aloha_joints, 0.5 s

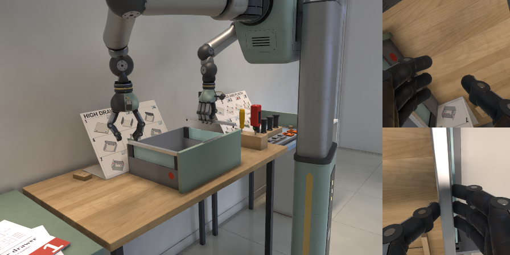R joints 84 42 -113 119 -65 -17 85, 397 -169 184, 1 6 -100, 19 98 6, 10, tips 0 -14 144, 23 13 146, 0 13 147, -23 13 146. L joints 92 67 -111 114 -72 -7 1, 433 364 241, 1 0 -100, 70 72 0, 36, tips 0 28 145, 23 -26 146, 0 -26 146, -23 -26 146. Torso joints 910. Base. Camera -284 1164 521, 49 -84 -24, -87 -50 -4
[1.614, 1.177, -1.940, 1.987, -1.253, -0.121, 0.015, 0.29, 0.000, 0.028, 0.145, 0.023, -0.026, 0.146, 0.000, -0.026, 0.146, -0.023, -0.026, 0.146, 1.458, 0.726, -1.969, 2.071, -1.126, -0.289, 1.480, 0.08, 0.000, -0.014, 0.144, 0.023, 0.013, 0.146, 0.000, 0.013, 0.147, -0.023, 0.013, 0.146, 0.910, 0.000, 0.000, 0.000]

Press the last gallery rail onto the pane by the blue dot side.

[1.614, 1.178, -1.940, 1.988, -1.253, -0.122, 0.015, 0.29, 0.000, 0.028, 0.145, 0.023, -0.026, 0.146, 0.000, -0.026, 0.146, -0.023, -0.026, 0.146, 1.415, 0.682, -1.968, 2.023, -1.096, -0.305, 1.471, 0.00, 0.000, 0.011, 0.131, 0.023, 0.000, 0.140, 0.000, -0.002, 0.140, -0.023, -0.001, 0.140, 0.910, 0.000, 0.000, 0.000]
